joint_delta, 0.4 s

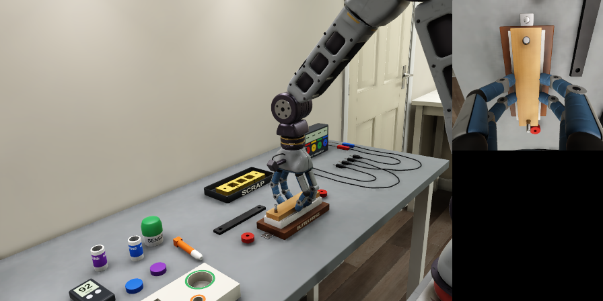R joints -4 14 125 0 41 4, 716 31 53, -1 0 -100, 100 1 -1, 34, tips 18 -25 146, 18 25 146, -18 25 146, -18 -25 146. Torso joints 362. Base. Camera 189 740 483, 70 -64 -30, -69 -72 -7

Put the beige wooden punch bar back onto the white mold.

R500500501500497501590t500452501i500544502m500545503r500456502 B500500500
